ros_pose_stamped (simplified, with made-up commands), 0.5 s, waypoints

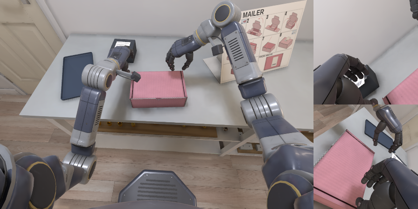R 560 -63 135, 8 1 -100, -2 100 1, 30, tips 15 24 124, 21 69 126, 4 69 126, -13 70 121, -28 72 109. L 582 150 126, 50 -6 -86, -85 13 -50, 52, tips 15 -13 125, 21 -80 125, 4 -80 125, -12 -81 122, -28 -83 109. Base. Camera 103 4 563, 53 3 -85, 5 -100 0
right_pose: {position: {x: 0.5596, y: -0.0626, z: 0.1354}, orientation: {x: -0.010, y: 0.999, z: 0.005, w: 0.039}}
right_gripper: {position: 0.0298}
right_thumb: {thumb_x: 0.0153, thumb_y: 0.0244, thumb_z: 0.1240}
right_index: {index_x: 0.0206, index_y: 0.0693, index_z: 0.1257}
right_middle: {middle_x: 0.0038, middle_y: 0.0692, middle_z: 0.1257}
right_ring: {ring_x: -0.0125, ring_y: 0.0704, ring_z: 0.1212}
right_little: {little_x: -0.0275, little_y: 0.0721, little_z: 0.1094}
left_pose: {position: {x: 0.5821, y: 0.1501, z: 0.1261}, orientation: {x: -0.631, y: 0.730, z: -0.192, w: 0.178}}
left_gripper: {position: 0.0517}
left_thumb: {thumb_x: 0.0150, thumb_y: -0.0135, thumb_z: 0.1246}
left_index: {index_x: 0.0212, index_y: -0.0800, index_z: 0.1254}
left_middle: {middle_x: 0.0040, middle_y: -0.0804, middle_z: 0.1253}
left_ring: {ring_x: -0.0125, ring_y: -0.0809, ring_z: 0.1218}
left_little: {little_x: -0.0279, little_y: -0.0825, little_z: 0.1088}
base: {forward: 0.0000, left: 0.0000, turn_left: 0.000}

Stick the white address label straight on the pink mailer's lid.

right_pose: {position: {x: 0.5591, y: -0.0619, z: 0.1350}, orientation: {x: -0.010, y: 0.999, z: 0.006, w: 0.039}}
right_gripper: {position: 0.0301}
right_thumb: {thumb_x: 0.0154, thumb_y: 0.0240, thumb_z: 0.1241}
right_index: {index_x: 0.0206, index_y: 0.0678, index_z: 0.1247}
right_middle: {middle_x: 0.0037, middle_y: 0.0691, middle_z: 0.1252}
right_ring: {ring_x: -0.0125, ring_y: 0.0711, ring_z: 0.1212}
right_little: {little_x: -0.0276, little_y: 0.0722, little_z: 0.1094}
left_pose: {position: {x: 0.6422, y: 0.2234, z: 0.1261}, orientation: {x: -0.646, y: 0.678, z: -0.255, w: 0.242}}
left_thumb: {thumb_x: 0.0151, thumb_y: -0.0132, thumb_z: 0.1246}
left_index: {index_x: 0.0211, index_y: -0.0804, index_z: 0.1254}
left_middle: {middle_x: 0.0037, middle_y: -0.0798, middle_z: 0.1253}
left_ring: {ring_x: -0.0125, ring_y: -0.0811, ring_z: 0.1217}
left_little: {little_x: -0.0280, little_y: -0.0825, little_z: 0.1088}
base: {forward: -0.0003, left: 0.0000, turn_left: 0.000}
